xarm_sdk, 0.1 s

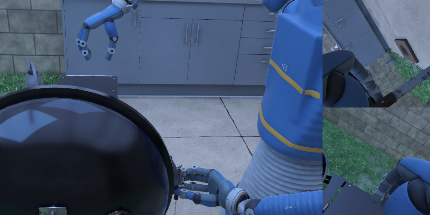R 891 -196 930, 4 8 -100, 100 0 4, 60, tips 26 32 198, 38 118 200, 7 118 200, -22 119 194. L 575 244 554, 96 -27 -7, 28 95 12, 17, tips 27 -51 198, 38 -96 199, 7 -93 199, -22 -89 193. Camera 805 1404 1469, -11 -89 -44, -99 10 5
right.set_servo_cartesian([891.1, -195.7, 929.6, 177.9, -4.4, 90.4])
right.set_gripper_position(334)
right.move_thumb(26.4, 31.5, 197.8)
right.move_index(37.5, 117.6, 200.1)
right.move_middle(7.0, 117.8, 199.6)
right.move_ring(-21.8, 118.9, 194.0)
left.set_servo_cartesian([574.7, 243.7, 554.2, 118.7, 82.0, 102.7])
left.set_gripper_position(96)
left.move_thumb(27.0, -50.9, 197.6)
left.move_index(37.8, -95.7, 199.4)
left.move_middle(7.1, -92.7, 199.1)
left.move_ring(-22.2, -89.2, 193.4)

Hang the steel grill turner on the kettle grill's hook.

right.set_servo_cartesian([891.0, -195.5, 929.7, 177.9, -4.4, 90.4])
right.set_gripper_position(332)
right.move_thumb(26.6, 31.6, 197.8)
right.move_middle(7.0, 117.9, 199.5)
right.move_ring(-21.8, 119.0, 193.9)
left.set_servo_cartesian([579.5, 243.7, 549.0, 119.1, 81.8, 103.1])
left.set_gripper_position(15)
left.move_thumb(27.0, -82.1, 186.6)
left.move_index(36.8, -76.0, 192.4)
left.move_middle(7.7, -83.5, 194.8)
left.move_ring(-21.7, -85.4, 191.8)
